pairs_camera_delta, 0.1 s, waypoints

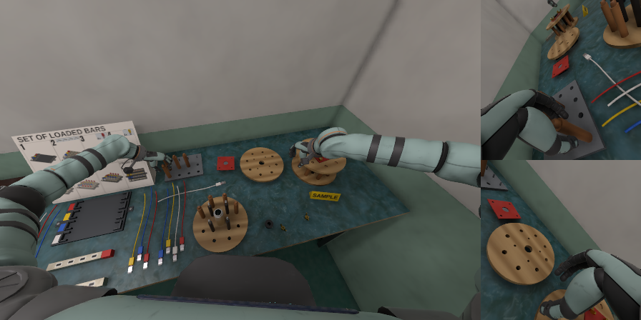R 225 0 645, 0 65 76, -29 -73 62, 42, tips 13 12 105, 20 66 105, 6 67 106. L -347 38 729, 0 65 76, -86 39 -33, 27, tips 12 -19 105, 20 -59 105, 5 -59 105. Base. Head 3 49. Camera 663, 0 -65 -76

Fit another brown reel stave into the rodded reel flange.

R: position x=+1 y=+0 z=+0 rotation rx=+0.2 ry=+0.1 rz=+0.2 grip=+1 thumb thumb_x=+0 thumb_y=-1 thumb_z=+0 index index_x=+0 index_y=-1 index_z=+0 middle middle_x=+0 middle_y=-1 middle_z=+0 | L: position x=+0 y=-1 z=-1 rotation rx=-0.1 ry=+0.4 rz=+0.6 grip=-1 thumb thumb_x=+0 thumb_y=+1 thumb_z=+0 index index_x=+0 index_y=+0 index_z=+0 | base forward=+0 left=+0 turn_left=+0.0 | head pan=-0.7 tilt=-0.4
